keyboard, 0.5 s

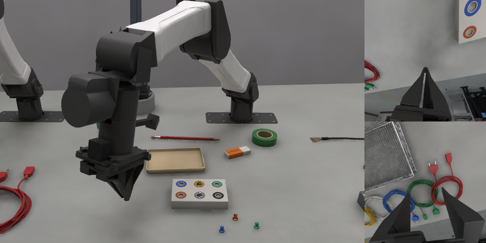R -434 358 627, 4 100 7, 100 -3 -4, 75. L -100 414 537, -14 96 -23, 86 0 -51, 6. Camera 474, 0 45 89, 100 0 0

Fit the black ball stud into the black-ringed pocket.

L> d105 r1 w22 i7 q11 l4 x3
